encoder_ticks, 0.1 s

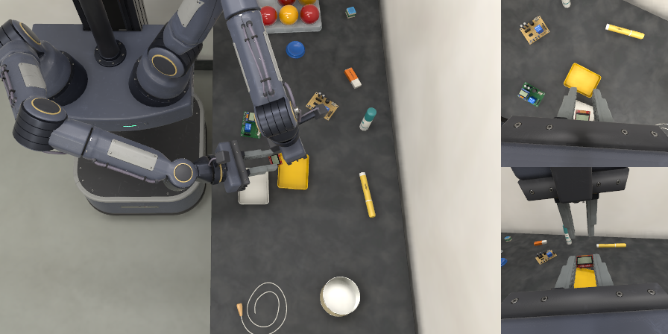R joints -34 76 31 65 49 29 74, 351 434 938, -25 93 -26, 97 26 -1, 27. L joints 64 4 39 99 -40 72 -86, 332 494 964, -9 28 -95, 96 29 0, 25. Torso joints 417. Camera 833 345 2182, -35 3 -94, 1 100 3
1662,2912,2406,2785,2602,2376,2894,27,2771,2089,2496,3170,1593,2863,1074,25,417

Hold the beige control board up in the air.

1662,2912,2406,2785,2602,2377,2894,12,2797,2080,2462,3162,1615,2852,1125,25,417
